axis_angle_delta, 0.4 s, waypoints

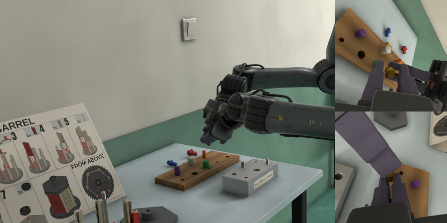R 496 -49 131, 34 69 -64, 92 -11 37, 8. L 489 -15 154, 58 -63 -52, -17 -72 68, 24. Base. Camera 289 1142 490, 26 -94 -21, -97 -25 -7

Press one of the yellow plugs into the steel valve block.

right position: 0.0 0.0 0.0; rotation: -0.17 -0.98 0.11 0.1; gripper: 0.0
left position: 0.0 -0.4 -0.3; rotation: 0.78 -0.42 0.47 3.6; gripper: 0.0
base: 0.0 0.0 0.0
